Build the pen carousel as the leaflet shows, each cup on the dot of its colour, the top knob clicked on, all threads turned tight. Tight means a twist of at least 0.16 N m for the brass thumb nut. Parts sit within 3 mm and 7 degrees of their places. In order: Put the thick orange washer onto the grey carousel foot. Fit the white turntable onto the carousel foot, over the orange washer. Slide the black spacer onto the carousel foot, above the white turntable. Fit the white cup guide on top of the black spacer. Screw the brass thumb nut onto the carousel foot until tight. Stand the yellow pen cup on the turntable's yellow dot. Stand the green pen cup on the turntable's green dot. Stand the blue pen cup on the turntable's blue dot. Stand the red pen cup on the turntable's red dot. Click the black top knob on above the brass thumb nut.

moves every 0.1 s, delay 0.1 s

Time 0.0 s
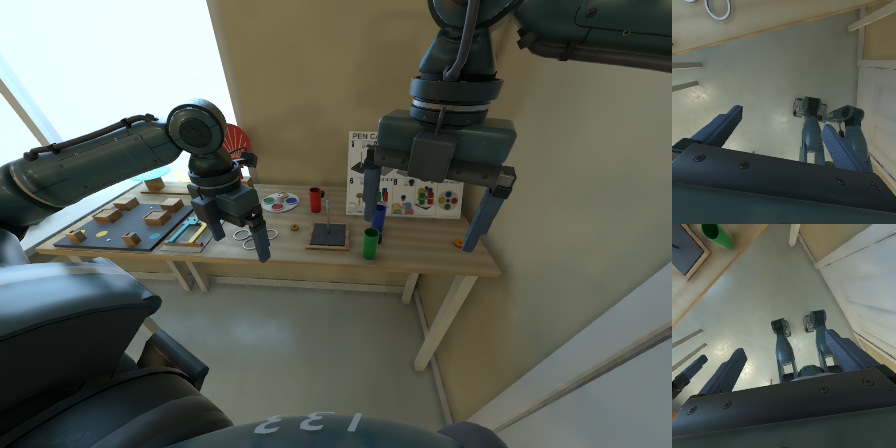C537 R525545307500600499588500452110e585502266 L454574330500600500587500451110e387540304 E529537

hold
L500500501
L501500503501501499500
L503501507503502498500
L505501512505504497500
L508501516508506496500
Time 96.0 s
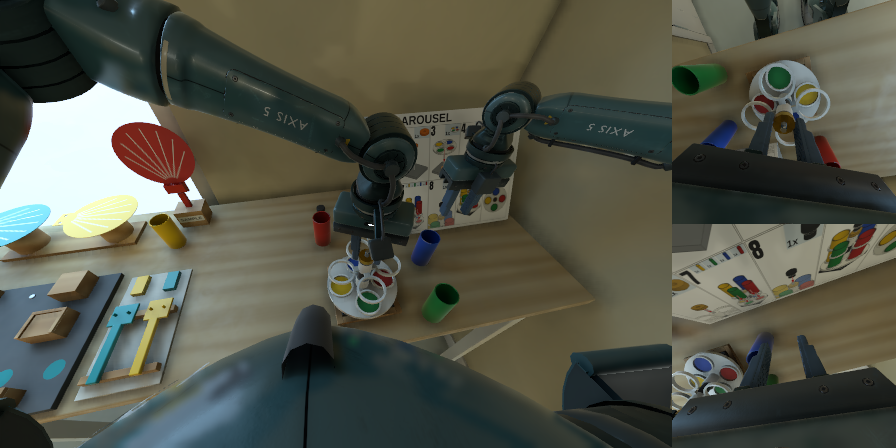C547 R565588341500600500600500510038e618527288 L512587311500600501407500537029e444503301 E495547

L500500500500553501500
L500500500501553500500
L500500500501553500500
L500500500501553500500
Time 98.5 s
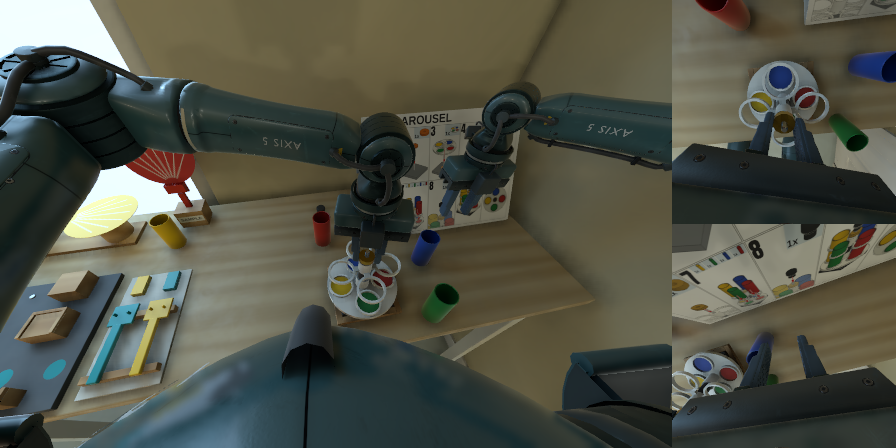C547 R565588341500600500600500510038e618527288 L512588311500600500599500483028e438521308 E495547

hold
hold
L500500499500502500517
hold
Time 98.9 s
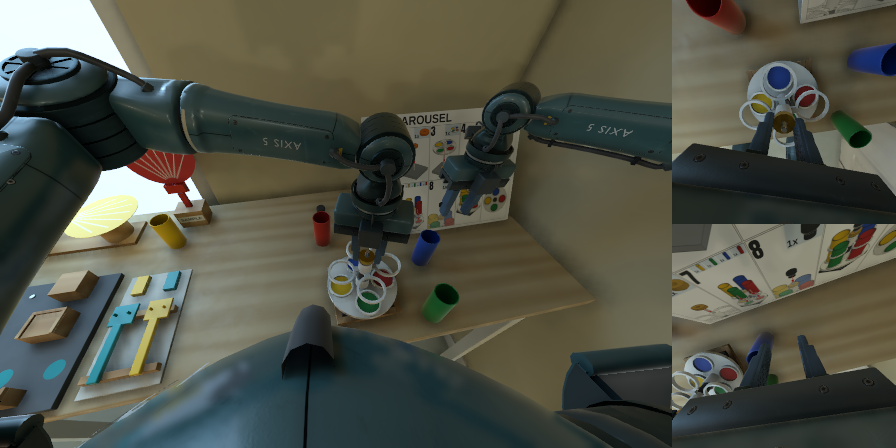C547 R565588341500600500600500510038e618527288 L512588311500600500598500479028e438522308 E495547

L500500500
hold
hold
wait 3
L500490500
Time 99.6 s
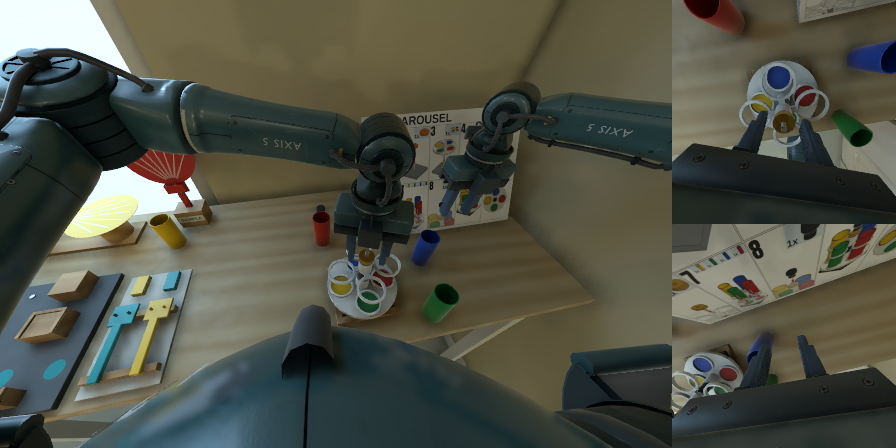C547 R565588341500600500600500510038e618527288 L512588311500600500597500477045e438522308 E495547

L498479500500499501500
L488475503500498501500
L476477506500496500503
L463487510500494499500
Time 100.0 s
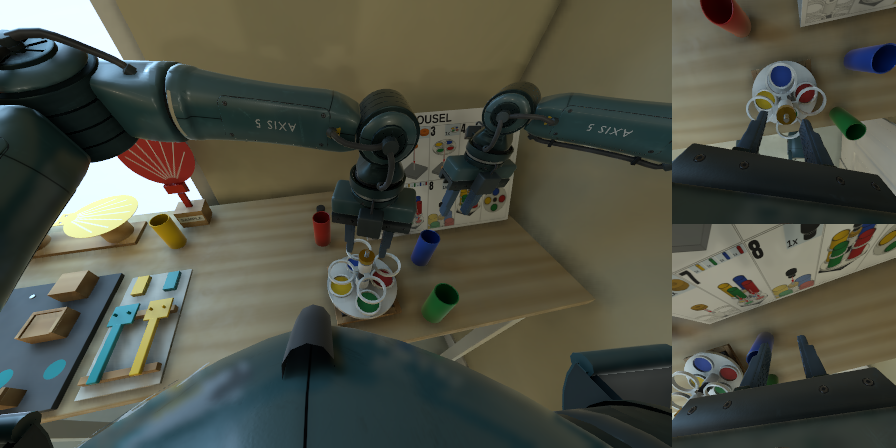C547 R565588341500600500600500510038e618527288 L510581311499600500598501479045e436518307 E495547

L454496514500492500500e457497491
L450501515500492501500e455499488
L449501515500492500500e456501485
L449502515500491500500
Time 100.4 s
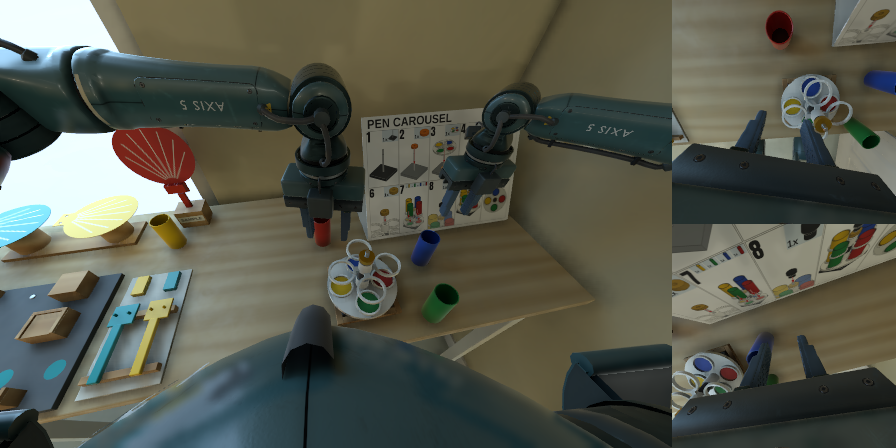C547 R565588341500600500600500510038e618527288 L492577316500600500599500489048e419517303 E495547

L449502515500491500503
L450501514500492501500
L450501514500492501504
L449501515500491501500
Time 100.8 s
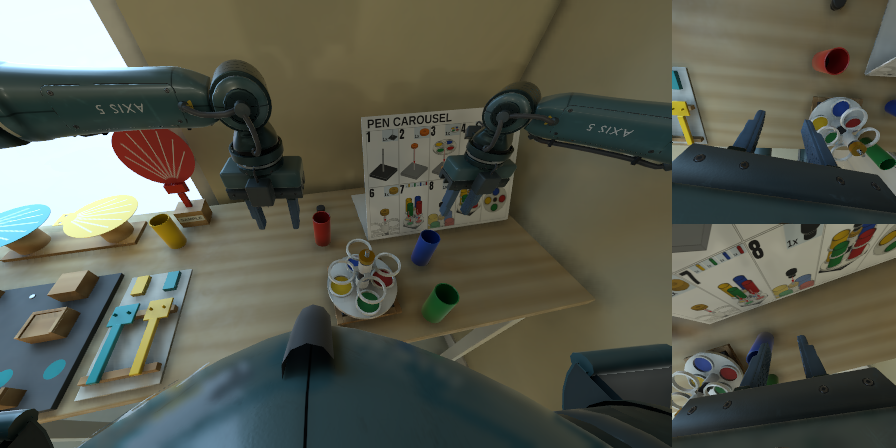C547 R565588341500600500600500510038e618527288 L469578323500600500600500502051e400519294 E495547

L449502515500491500500e472503477
L449501514500492500500
L449501514500492500500
L450501515500491501500
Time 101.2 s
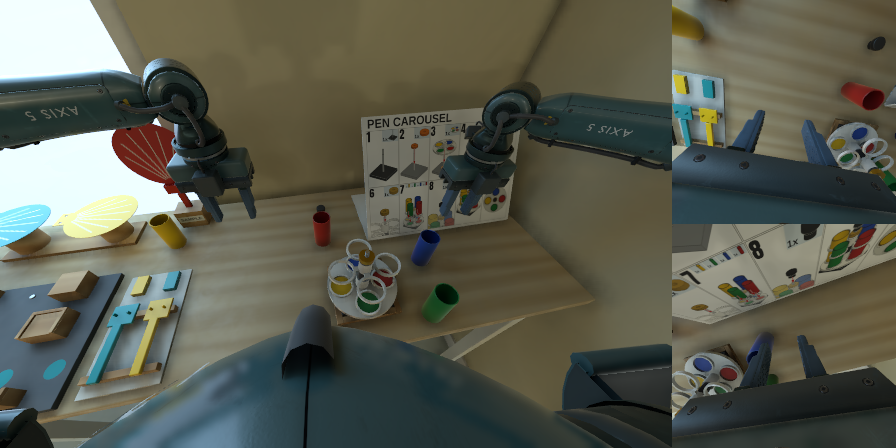C547 R565588341500600500600500510038e618527288 L447579329500600500599500515053e387521284 E495547

L450501515500491501504
L449501514500492500500
L449502514500492500500
L449501514500491501500
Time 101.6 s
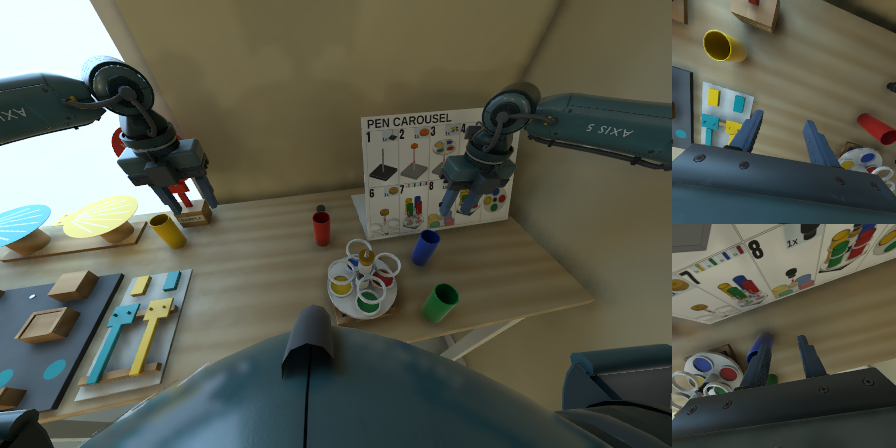C547 R565588341500600500600500510038e618527288 L425579335501600500596499528057e379525276 E495547

L450501514500491501500e494501491
L451505514500492500500e495502492
L455509512501493500500e496504495
L469516507500495501503
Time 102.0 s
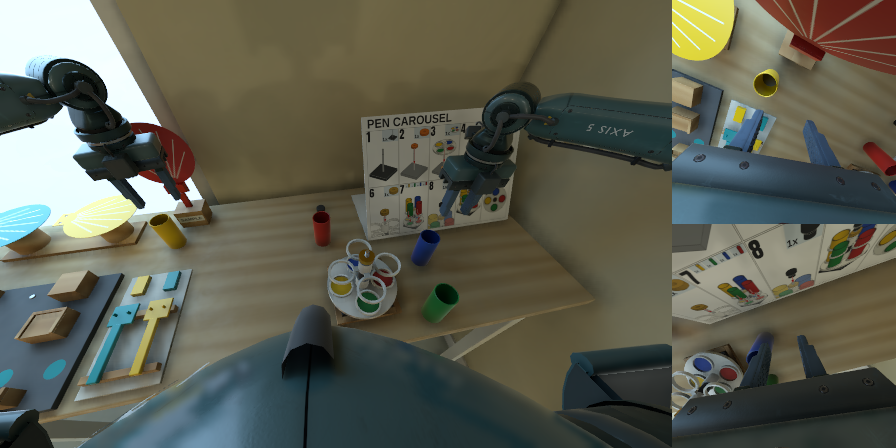C547 R565588341500600500600500510038e618527288 L403580341501600499592500540057e376526271 E495547

L484519503
L495516501
L498509500501499500500
L500504499
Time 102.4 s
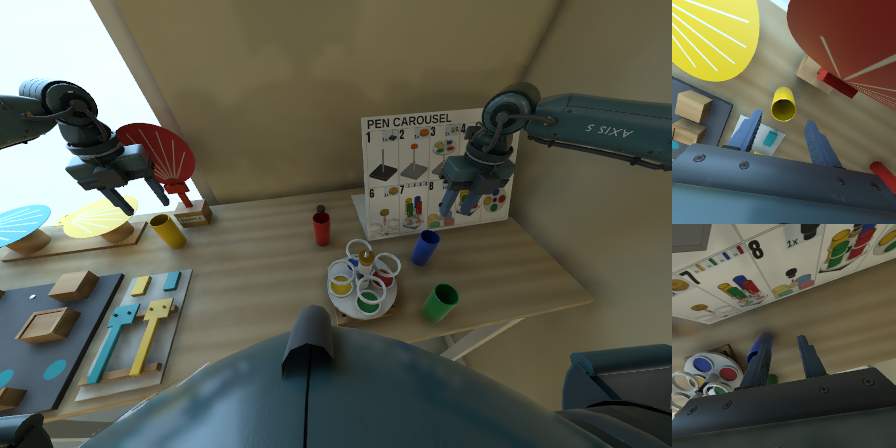C547 R565588341500600500600500510038e618527288 L394587342500600499590500544060e375529271 E495547

L500502500500500500500
hold
hold
hold
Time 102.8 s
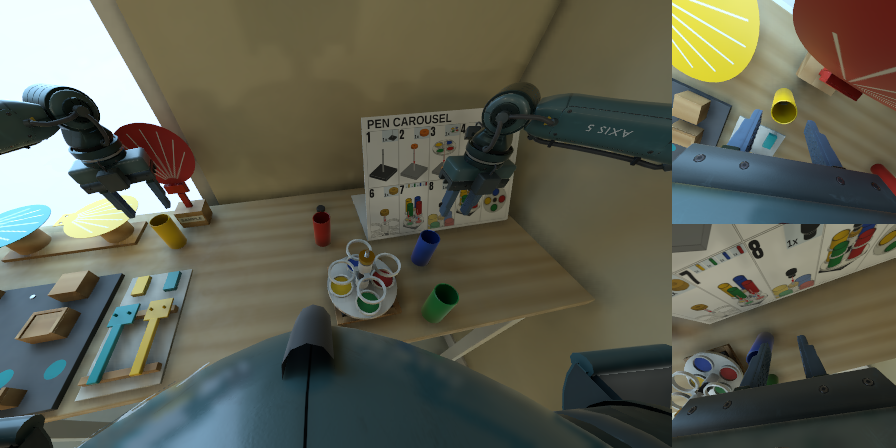C547 R565588341500600500600500510038e618527288 L394589342500600500590500544060e375530271 E495547

L501509499
L501518499
L500524499
L500524499
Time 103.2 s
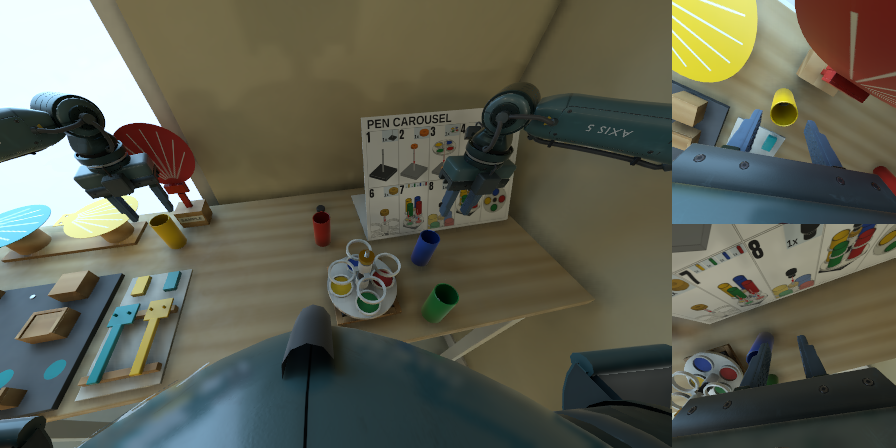C547 R565588341500600500600500510038e618527288 L394593342500600499590500544060e375531271 E495547

L500520499
L500514499
L500508500
L500502500
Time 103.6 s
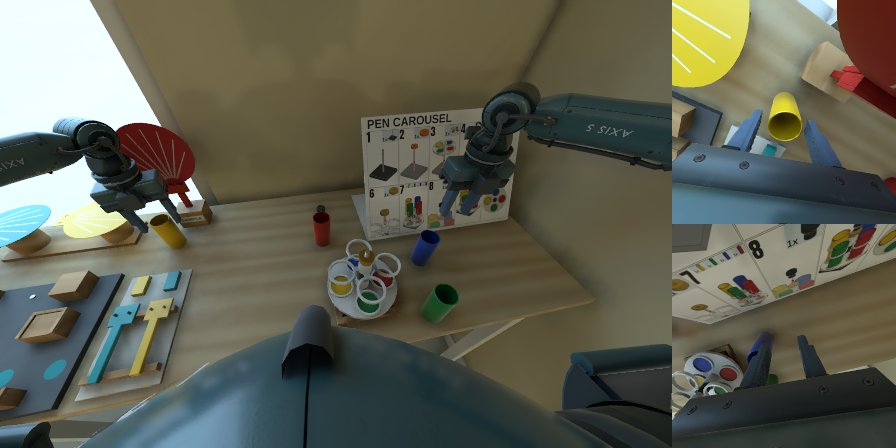C547 R565588341500600500600500510038e618527288 L394601342500600499590500544060e375534271 E495547

hold
L500499500500500500476
hold
hold
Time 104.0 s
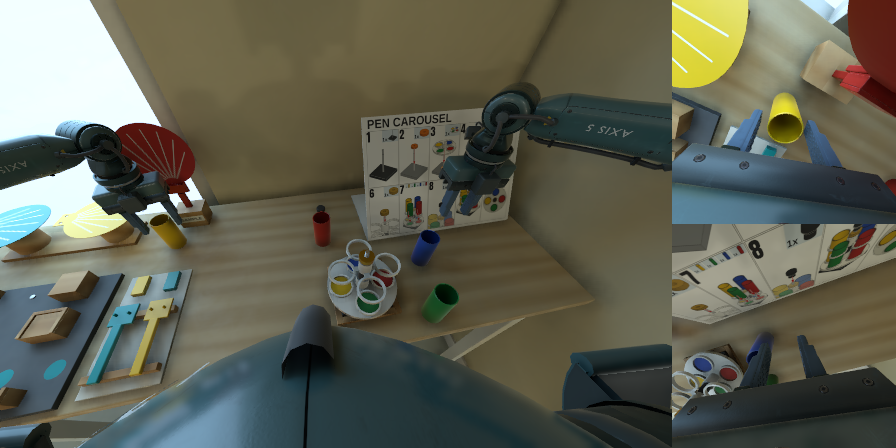C547 R565588341500600500600500510038e618527288 L394602342500600499590500544058e375534271 E495547

hold
hold
hold
L500500500500500500493
L500500500500500500504
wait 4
L504491499500499500500
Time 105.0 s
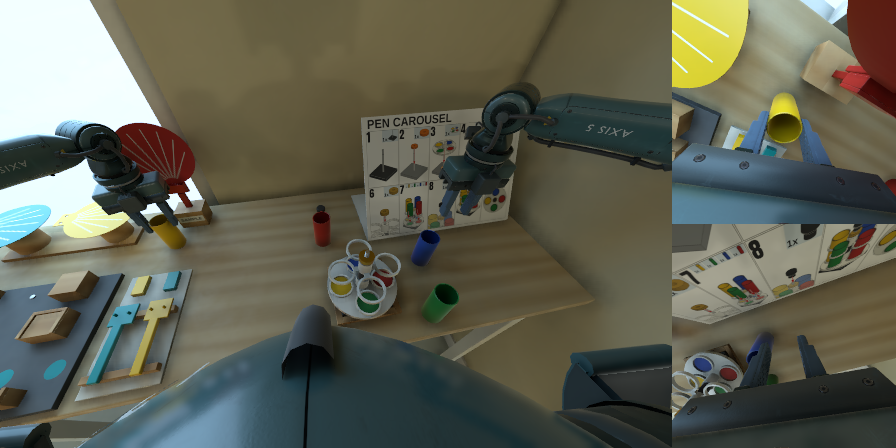C547 R565588341500600500600500510038e618527288 L394602342500600499590500544042e375534271 E495547

L511482497500496500500
L526479492500491500500
L541483487500486500500
L549485484500483500500e503489503
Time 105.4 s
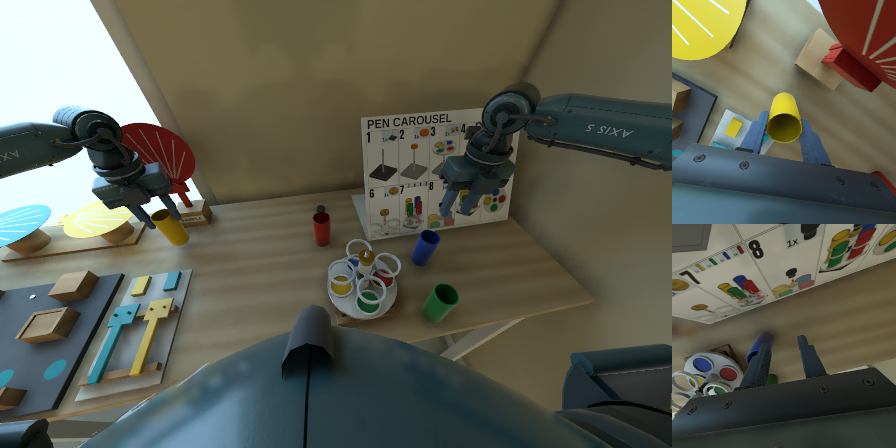C547 R565588341500600500600500510038e618527288 L402595339500600500585500553042e375532271 E495547

L551486484500482499500e506487507
L551486484499482499500e509490512
L551487483499482499500e511491514
L551487483500481499500
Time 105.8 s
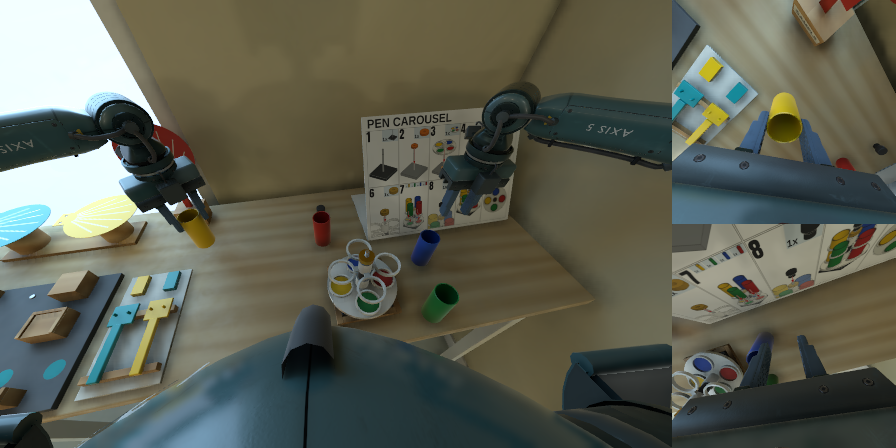C547 R565588341500600500600500510038e618527288 L424588332500600500568500573042e377528274 E495547

L552487483500481499500
L551486484499482499500
L552486484499482499500
L552487484500482499500
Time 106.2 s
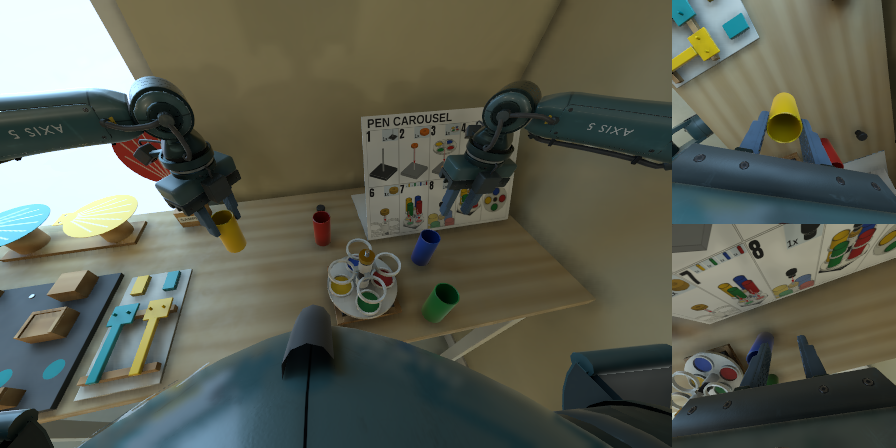C547 R565588341500600500600500510038e618527288 L447582325500600500546500589042e384523282 E495547

L551487483500482499500e530483522
L551487483499481500500
L551487484499481500500
L551486484500482499500
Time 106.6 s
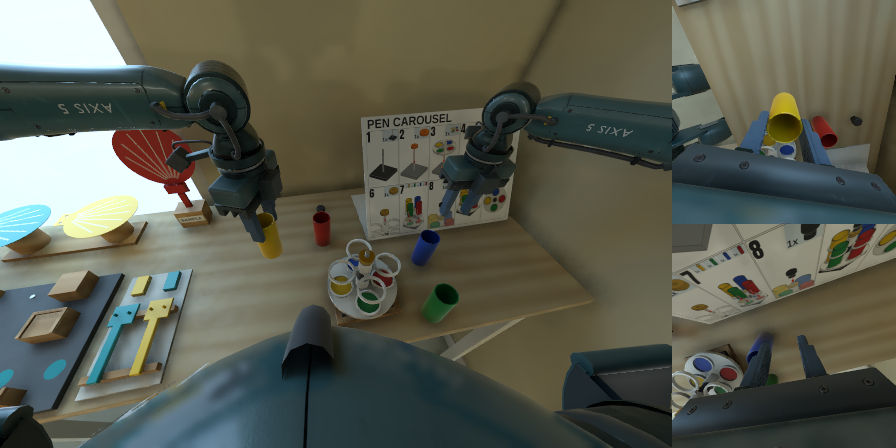C547 R565588341500600500600500510038e618527288 L469577318500600500519500598042e397516292 E495547

L551486483500482499500
L551487483500482499500e544482513
L550490484500482499500e545483510
L539500488500486500500e537492508
